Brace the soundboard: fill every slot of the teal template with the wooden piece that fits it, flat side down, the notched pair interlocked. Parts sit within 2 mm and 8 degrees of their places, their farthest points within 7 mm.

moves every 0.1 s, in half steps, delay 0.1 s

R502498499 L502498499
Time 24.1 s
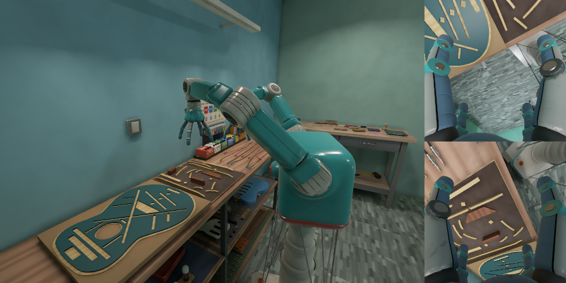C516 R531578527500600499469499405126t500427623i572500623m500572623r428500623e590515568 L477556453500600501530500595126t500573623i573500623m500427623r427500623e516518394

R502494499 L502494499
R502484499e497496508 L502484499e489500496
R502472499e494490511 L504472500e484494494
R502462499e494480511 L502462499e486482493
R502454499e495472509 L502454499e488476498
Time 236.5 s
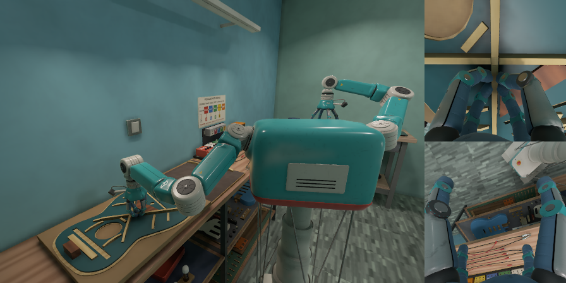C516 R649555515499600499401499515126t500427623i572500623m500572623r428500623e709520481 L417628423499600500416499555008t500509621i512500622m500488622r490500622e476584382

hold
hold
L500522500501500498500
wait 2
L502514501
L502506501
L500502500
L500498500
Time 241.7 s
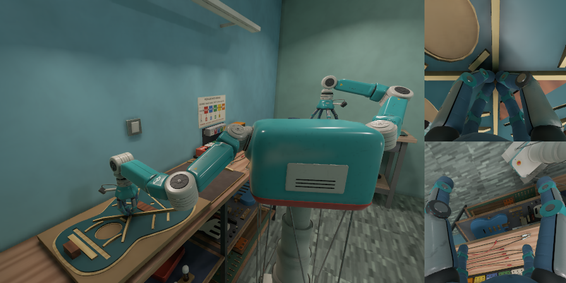C516 R649555515499600499401500515126t500427623i572500623m500572623r428500623e709520481 L410625421500600500417500556008t500510623i511500623m500489623r489500624e471580385

L500488500r495500500
Lr499500499
hold
hold
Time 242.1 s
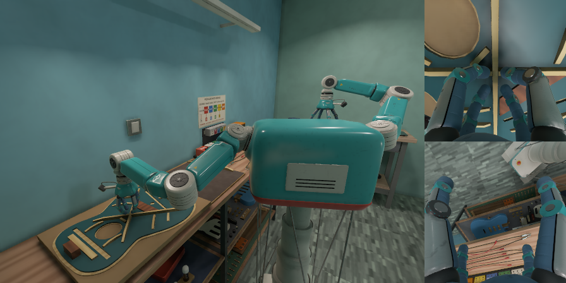C516 R649555515499600499401500515126t500427623i572500623m500572623r428500623e709520481 L410622421500600500417500556025t500519623i519500623m500481623r481500624e471579384

hold
L502494504
L507490510500502500500
L520488527500506500500e500508503
L534488545500508500500e499510504
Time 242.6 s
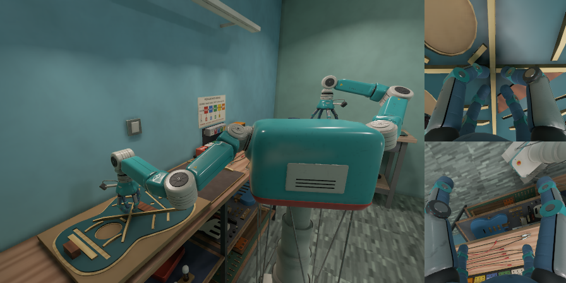C516 R649555515499600499401500515126t500427623i572500623m500572623r428500623e709520481 L411621423500600500417500556025t500519623i519500623m500481623r481500623e471579384

L546490565500508500500e497512508
L555494576500508500500e495520514
L559498582500508500500
L562500584500508497500
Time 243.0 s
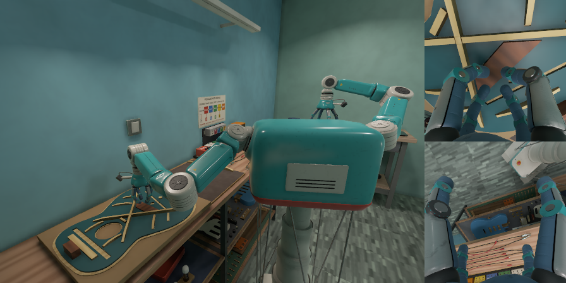C516 R649555515499600499401500515126t500427623i572500623m500572623r428500623e709520481 L421620438499600500421499562025t500519623i520500623m500481623r481500623e470582386

L562498584501508498500
L560498583501508498500
L559498584500510500500e467504538
L559498584500510500500e459490542
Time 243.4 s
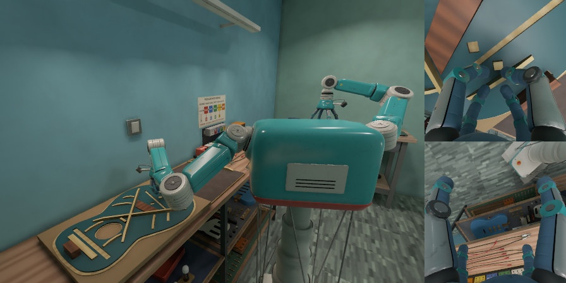C516 R649555515499600499401500515126t500427623i572500623m500572623r428500623e709520481 L435620456500600500425500566025t500519623i520500623m500481623r481500623e466585392

L562498584501508498500e457488548
L560498583501508498500e452478554
L562498584500508500500e450480567
L560498583500508500500e449476574
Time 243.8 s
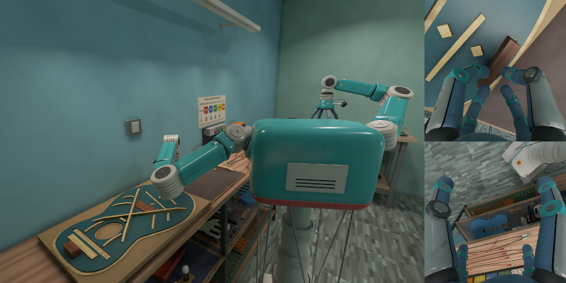C516 R649555515499600499401499515126t500427623i572500623m500572623r428500623e709520481 L448620475500600500430500571025t500519623i520500623m500481623r481500623e456582403

L559498584501508498500e450466583
L560498583501508498500
L560500583501508498500e464472598
L561500586501510498500e467454608
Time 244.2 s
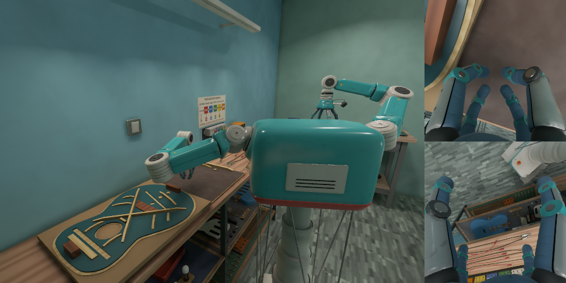C516 R649555515499600499401499515126t500427623i572500623m500572623r428500623e709520481 L461620493500600500434500576025t500519623i520500623m500481623r481500623e446576421

L561502586500510500500e476462612
L562506584501508498500e492488614
L559508582501508498500e501498608
L558508579503508500500e509502604
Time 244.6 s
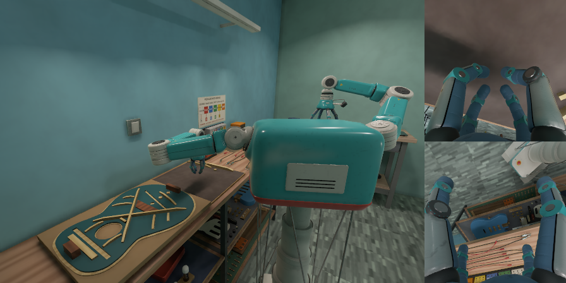C516 R649555515499600499401499515126t500427623i572500623m500572623r428500623e709520481 L475622512500600499440501580025t500519623i520500623m500481623r481500623e441570445

L558508579503508500500e518508603
L558508579501508498500
L559508582500508500500
L562508581500508500500
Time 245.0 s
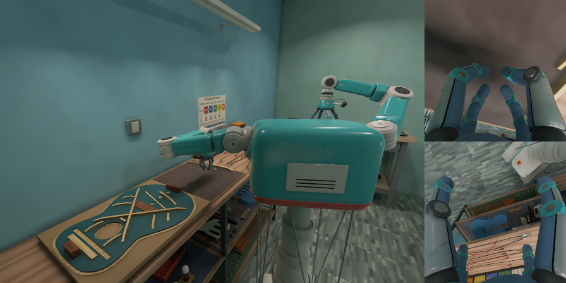C516 R649555515499600499401499515126t500427623i572500623m500572623r428500623e709520481 L487624530500600499444500583025t500519623i520500623m500481623r481500623e444572468

L554506571501510498500
L544504558501510498500
L526502535
L512500517502502501500
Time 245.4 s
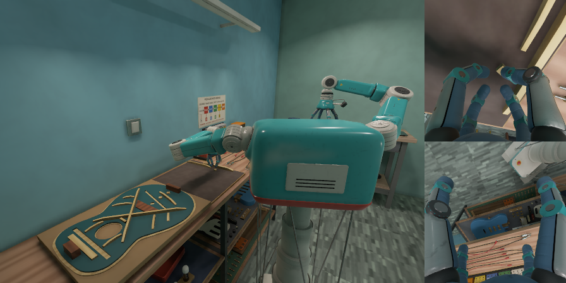C516 R649555515499600499401500515126t500427623i572500623m500572623r428500623e709520481 L498626544500600499450501587025t500519623i520500623m500481623r481500623e454581486

L505498506
L502498501501502498500
hold
hold
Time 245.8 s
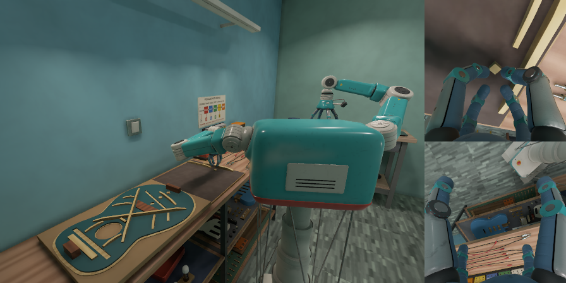C516 R649555515499600499401500515126t500427623i572500623m500572623r428500623e709520481 L499626546500600500451501587025t500519623i520500623m500481623r481500623e456582488

hold
L501496498
hold
L500504500
L498516499
L500528497
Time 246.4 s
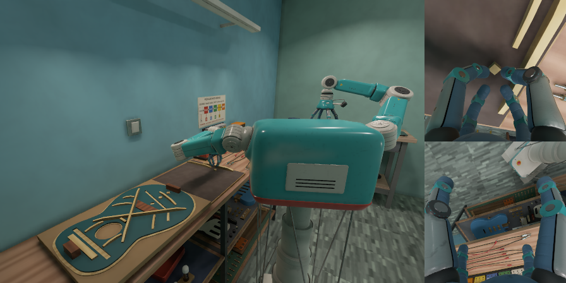C516 R649555515499600499401499515126t500427623i572500623m500572623r428500623e709520481 L499627546500600500451500587025t500519623i520500623m500481623r481500623e456582488

L500534497502500501500t500497500i497500500m500503500r502500500
L500528500t500495500i494500500m500506500r504500500
L500516500t500495500r504500500
L500508497t500495500i494500499m500506499r505500500
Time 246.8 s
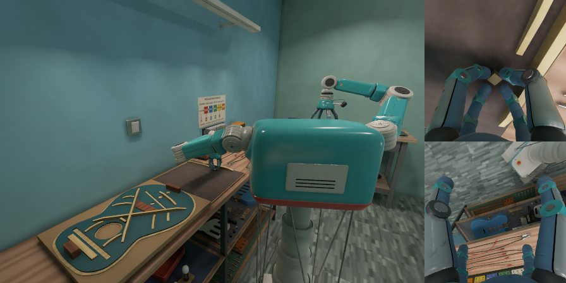C516 R649555515499600499401500515126t500427623i572500623m500572623r428500623e709520481 L499634546500600500451500587019t500516623i517500624m500483624r483500623e456585487

Lt500495500i494500499m500506499r505500500
Lt500495500i494500500m500506500r505500500
Lt500501500i499500500m500501500r505500500
Lt500497498i496500498m500504498r504500498
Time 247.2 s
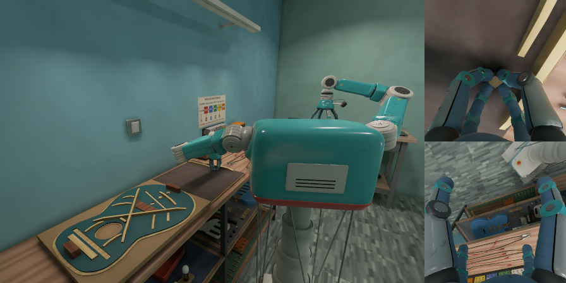C516 R649555515499600499401499515126t500427623i572500623m500572623r428500623e709520481 L499635546500600501451499587012t500513624i512500624m500487624r486500624e456585487

L500498500
hold
Lr503500498
Lm500504498
L500492497
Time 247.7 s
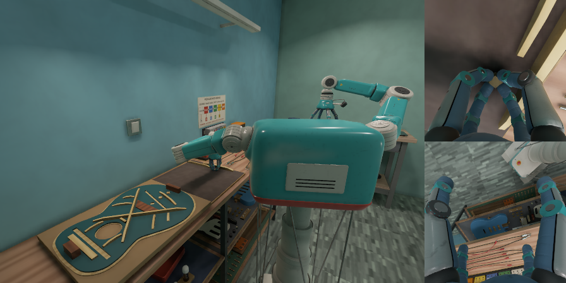C516 R649555515499600499401500515126t500427623i572500623m500572623r428500623e709520481 L499635546500600500451500587012t500513623i512500624m500487624r487500623e456585487

L500486497
L491470488500502500500
L482452477500504500500
L468442456500506500500
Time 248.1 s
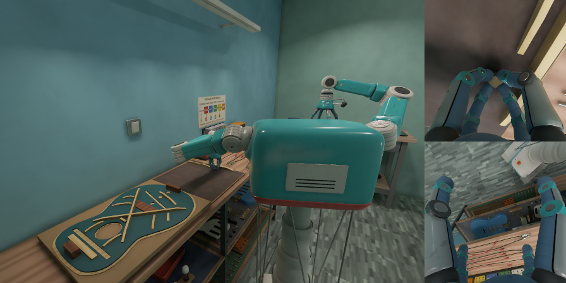C516 R649555516499600499401499515126t500427623i572500623m500572623r428500623e709520481 L498632545500600500452500587012t500513623i512500624m500487624r487500623e455583486

L455444436500506500500
L444458421500506500500e451442418
L440476417500506500500
L443490420498508499500e465442404
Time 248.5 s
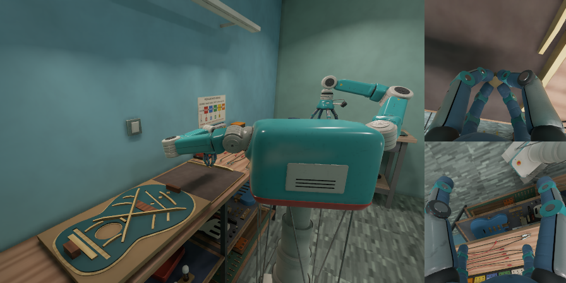C516 R649555515499600499401499515126t500427623i572500623m500572623r428500623e709521481 L489621532500600501455499589012t500513623i512500624m500487624r487500623e446572474

L446494425498508499500e478484403
L445498424499506502500e488524399
L438500416499506502500e497532390
L435498414500506500500
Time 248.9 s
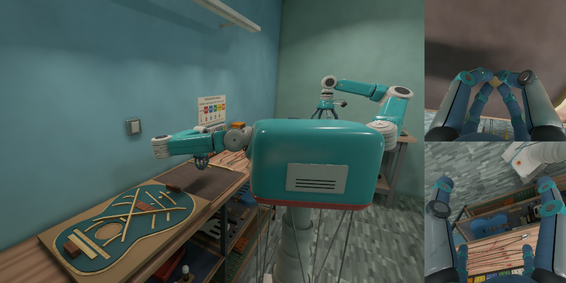C516 R649555515499600499401499515126t500427623i572500623m500572623r428500623e709521481 L477620516500600501460499592012t500513623i512500624m500487624r487500623e441568452

L436498412500506500500
L438498413499506502500
L436498415499506502500
L436498415499508502500
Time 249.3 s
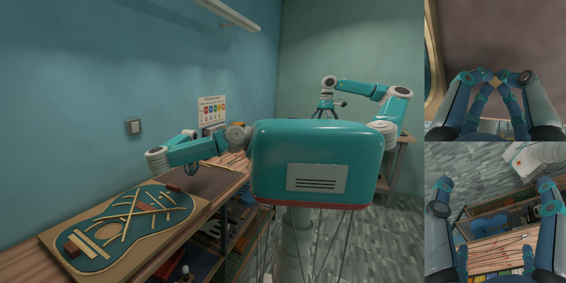C516 R649555515499600499401500515126t500427623i572500623m500572623r428500623e709520481 L463620497500600501465499594012t500513623i512500624m500487624r487500623e443573427

L439498414499508502500e540514407
L438498413499506502500e545514414
L438498416500506500500e544500421
L438498416500508500500e545494426
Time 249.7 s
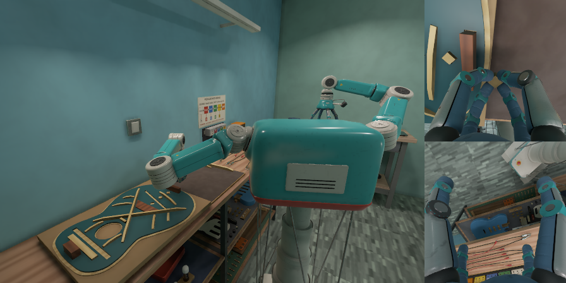C516 R649555515499600499401500515126t500427623i572500623m500572623r428500623e709521481 L449620478500600501470499595012t500513623i512500624m500487624r487500623e452575406

L438498416500508500500e548514439
L438500416500508500500e545518454
L440502417499508502500e540506457
L445506424499506502500e536516469
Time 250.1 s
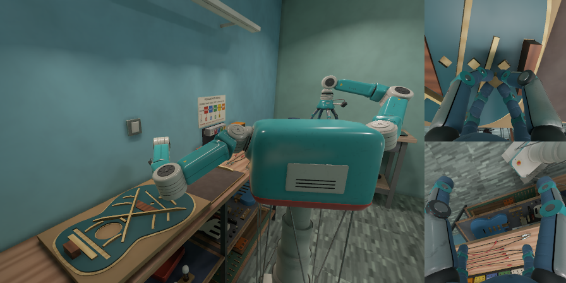C516 R649555515499600499401500515126t500427623i572500623m500572623r428500623e709521481 L436620460500600501475499597012t500513623i512500624m500487624r487500623e462577392

L454516435500506500500e529522482
L468520456500506500500e518512489
L482514477499504502500e509504494
L494506491
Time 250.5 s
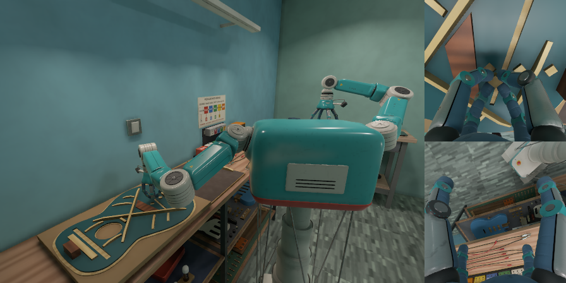C516 R649555515499600499401500515126t500427623i572500623m500572623r428500623e709521481 L426623446500600501479499598012t500513623i512500624m500487624r487500623e468580387

L500502497
L498500499
Lt500498499i495500497r502500499
hold
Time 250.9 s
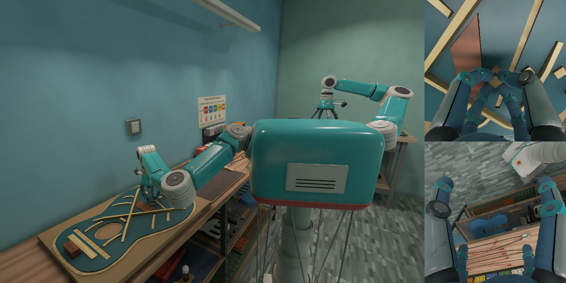C516 R649555515499600499401500515126t500427623i572500623m500572623r428500623e709520481 L425624445500600501480499598012t500513623i512500624m500487624r487500623e469580387

hold
L500504500
L499510502500502500500
L500512500
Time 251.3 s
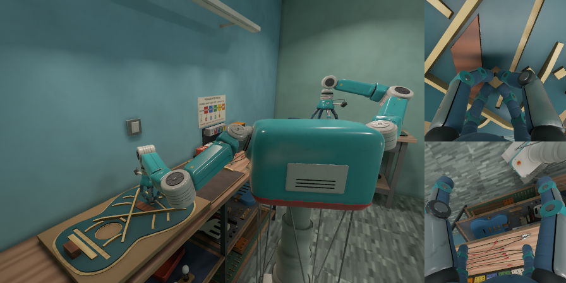C516 R649555515499600499401499515126t500427623i572500623m500572623r428500623e709520481 L425625445499600501480499598012t500513623i512500623m500487623r486500623e469580387

L502510501
L500508500
L500506500
L500504500i496501498
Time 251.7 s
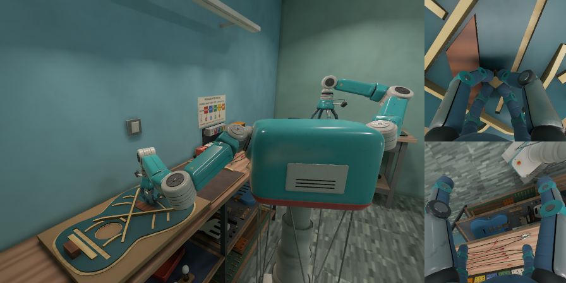C516 R649555515499600499401499515126t500427623i572500623m500572623r428500623e709520481 L425627445500600501481499598012t500513623i512500623m500487623r486500623e469581387

Li497500499m500503498
Lt500499500i499500500m500501500r501500500
Lt500501500i501500500m500499500r499500500
Lt500502500i502500500m500498500r497500500
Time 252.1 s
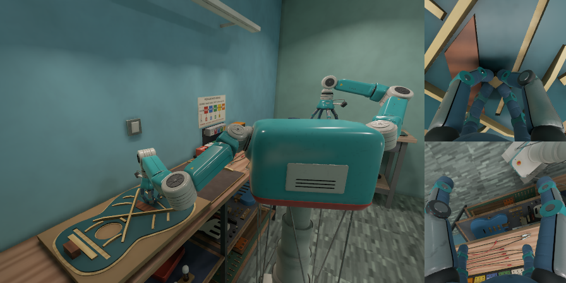C516 R649555515499600499401499515126t500427623i572500623m500572623r428500623e709520481 L425628445500600501481499598013t500513623i513500623m500487623r486500623e469582387

Lt500504500i503500500m500497500r496500500
Lt500504500i504500500m500496500r496500500
Lm500496500r498500500
hold
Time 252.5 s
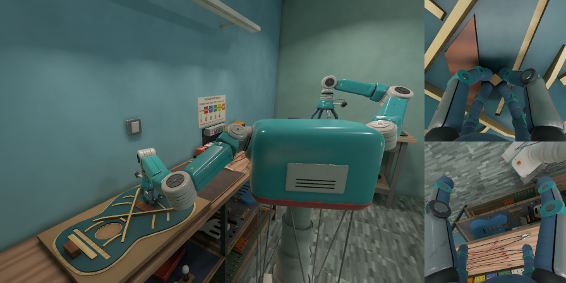C516 R649555515499600499401500515126t500427623i572500623m500572623r428500623e709520481 L425628445500600501481499598019t500516624i515500623m500484624r483500623e469582387

Lm500499500
L500494500
L500490500
L500488500
L500486500
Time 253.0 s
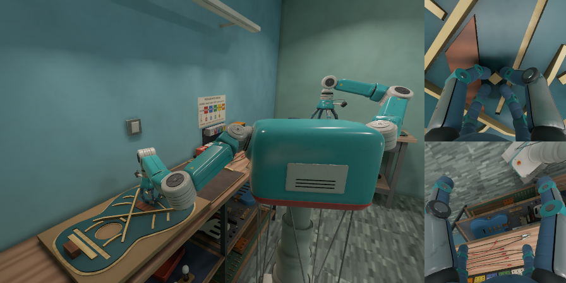C516 R649555515499600499401500515126t500427623i572500623m500572623r428500623e709520481 L425627445500600501481499598022t500518624i517500623m500482624r482500623e469581387

L500488500
hold
L500496497
hold
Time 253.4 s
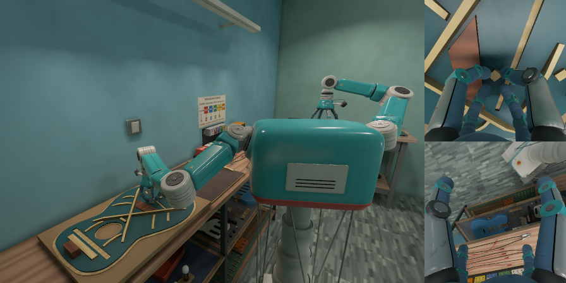C516 R649555515499600499401500515126t500427623i572500623m500572623r428500623e709520481 L425625445499600501481499598022t500518624i517500623m500482624r482500623e468580387

hold
hold
L501492506t500502500i502500500m500498500r498500500
L505484514
L512476534i502500500
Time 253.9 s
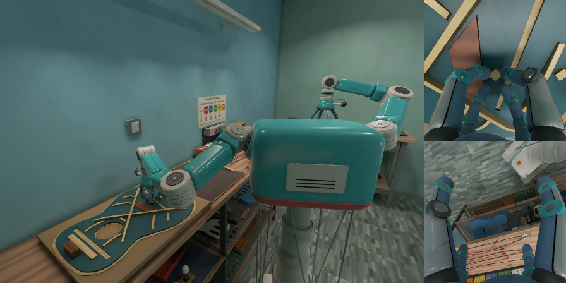C516 R649555515499600499401500515126t500427623i572500623m500572623r428500623e709520481 L425625445500600501481499598023t500518624i518500623m500482624r482500623e468580387

L518472556
L523478580
L526490595e453514562
L529496602
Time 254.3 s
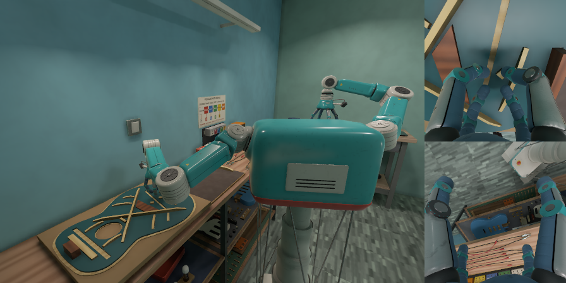C516 R649555515499600499401499515126t500427623i572500623m500572623r428500623e709520481 L429620457500600501481499598026t500520624i519500623m500480624r480500623e462579393

L530498603
L530498603e451490578
L532498604e452474581
L533498602501500498500e457474588
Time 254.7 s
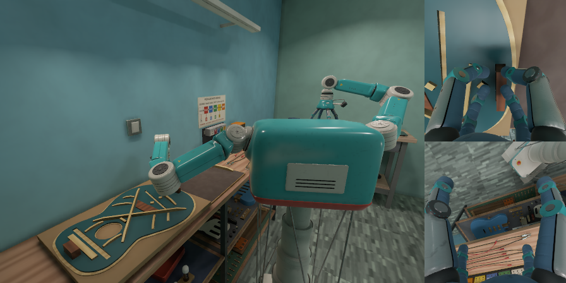C516 R649555515499600499401499515126t500427623i572500623m500572623r428500623e709521481 L435620479500600500481500598026t500520624i519500623m500480624r480500623e451580410

L532498604e460462590
L530498603e466460595
L532496601e477472598
L532498601
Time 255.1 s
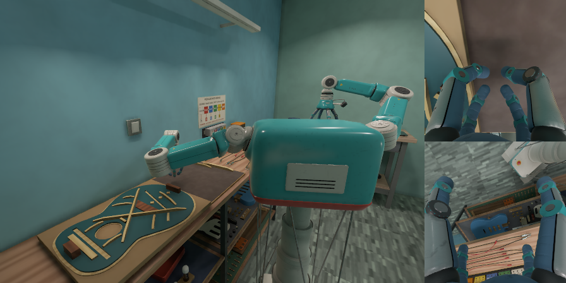C516 R649555515499600499401499515126t500427623i572500623m500572623r428500623e709520481 L442620502500600500481500598026t500520624i519500623m500480624r480500623e442572430

L532498604
L530498603500500500500
L530498603e509496604
L530502603e521522606
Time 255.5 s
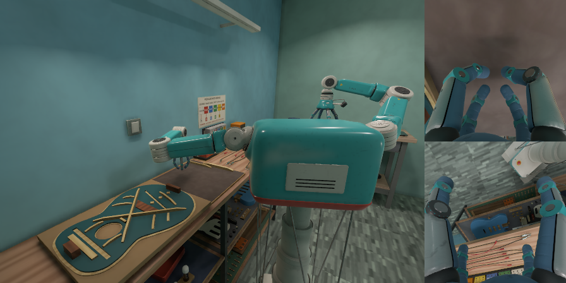C516 R649555515499600499401499515126t500427623i572500623m500572623r428500623e709520481 L449620525500600500481500598026t500520624i519500623m500480624r480500623e441568453

L532506604
L532508604
L532508604
L533506602
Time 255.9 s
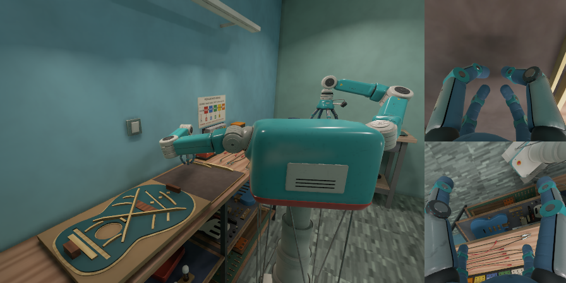C516 R649555515499600499401500515126t500427623i572500623m500572623r428500623e709520481 L455622547500600499481501598026t500520624i519500623m500480624r480500623e447573476

L533506600
L528504583
L521502566
L512500541
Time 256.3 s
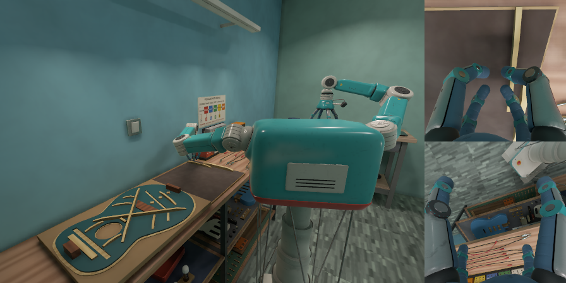C516 R649555516499600499401499515126t500427623i572500623m500572623r428500623e709520481 L462624568500600499481501598026t500520624i519500623m500480624r480500623e459577496

L506500519
hold
L500496500
L500496500
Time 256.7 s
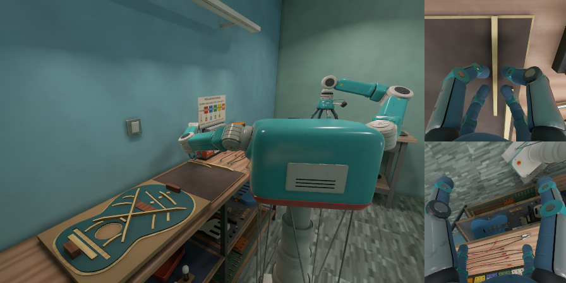C516 R649555515499600499401500515126t500427623i572500623m500572623r428500623e709520481 L464625574500600500481500598026t500520624i519500623m500480624r480500623e464576502

hold
hold
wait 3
L498496496
hold
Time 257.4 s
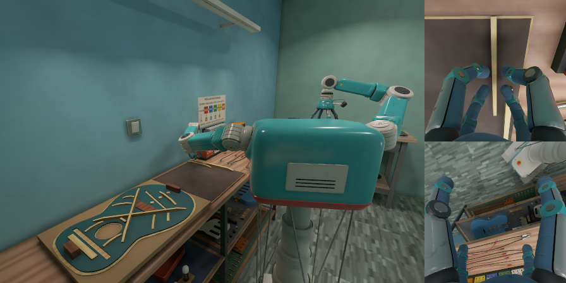C516 R649555515499600499401500515126t500427623i572500623m500572623r428500623e709520481 L464625574500600500481500598026t500520624i519500623m500480624r480500623e464576502

hold
L501498498
hold
L501500498
L500508497
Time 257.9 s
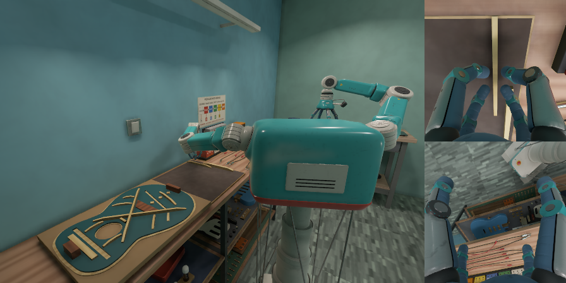C516 R649555515499600499401500515126t500427623i572500623m500572623r428500623e709520481 L464625574500600500481500598026t500520624i519500623m500480624r480500623e464576502

L500518497
L498530499
L500536500t500495500i495500500m500505500r504500500
L500528500500498500500t500494500m500506500r505500500
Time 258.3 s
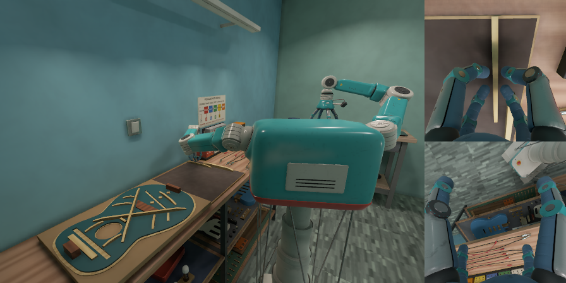C516 R649555515499600499401499515126t500427623i572500623m500572623r428500623e709520481 L463630574500600500481500598026t500520624i519500623m500480624r480500623e464578501

L498514499t500494500i494500500r505500500
L500504497t500494500i494500500m500506500r506500500
L500500497t500494500i494500500m500506500r506500500
Lt500499499i498500499m500504499r506500499
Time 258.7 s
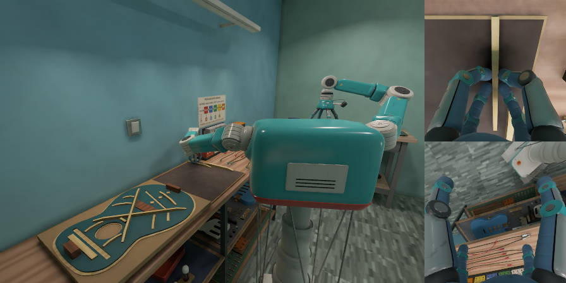C516 R649555515499600499401499515126t500427623i572500623m500572623r428500623e709520481 L464633574500600500480500598014t500513624i514500624m500486624r486500624e465580501

Lt500497498i496500498m500504498r503500498
Lt500496497i494500497m500506497r504500497
Lm500505497
Li495500498
Lt500496499
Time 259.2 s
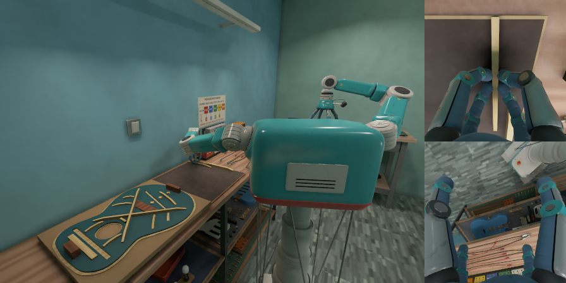C516 R649555515499600499401500515126t500427623i572500623m500572623r428500623e709520481 L463633574500600500480500598012t500513623i513500624m500487624r487500623e465580501

hold
L501492498
L498484496e498502499
L494466485500502500500
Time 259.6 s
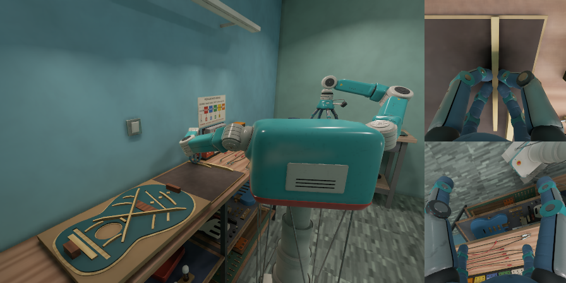C516 R649555515499600499401499515126t500427623i572500623m500572623r428500623e709520481 L464633574500600500480500598012t500512624i513500624m500487624r487500623e465580501

L490450467500504500500
L479440444500504500500
L472442424500506500500
L466458409500506500500
